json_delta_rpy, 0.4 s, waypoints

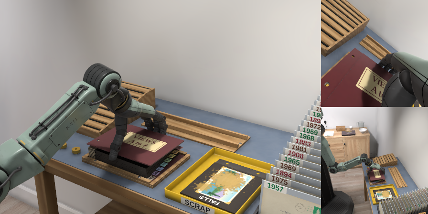R 500 309 50, 2 0 -100, 71 71 1, 115, tips 19 -31 137, 27 143 137, 5 143 139, -17 143 135. Base. Camera 394 -822 666, 14 90 -41, 99 -17 -2

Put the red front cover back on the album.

{"arm": {"position": {"x": 1.2, "y": -1.0, "z": -4.5}, "thumb": {"thumb_x": -0.4, "thumb_y": 4.6, "thumb_z": 1.7}, "index": {"index_x": 0.0, "index_y": -3.2, "index_z": 1.5}, "middle": {"middle_x": 0.1, "middle_y": -3.9, "middle_z": 0.9}, "ring": {"ring_x": -0.1, "ring_y": -1.1, "ring_z": 0.4}}, "base": {"forward": -0.1, "left": 0.0, "turn_left": 0.0}}
